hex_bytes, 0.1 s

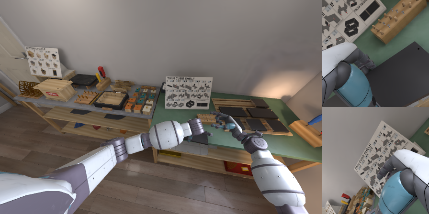R 349 560 447, -96 -3 27, 27 5 96, 61, tips 21 4 154, 22 117 155, 8 55 93. L 222 729 448, -8 100 -2, -23 -4 -97, 108, tips 21 8 153, 30 -122 156, 6 -120 155. Base. Camera 754, 0 71 71, 100 0 0

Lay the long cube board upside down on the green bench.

7DC8C78047DA73A83595080681F7E68007D18028008008007DF8037A78008008001008018227F68007ED7FD8007DB7FF800800800
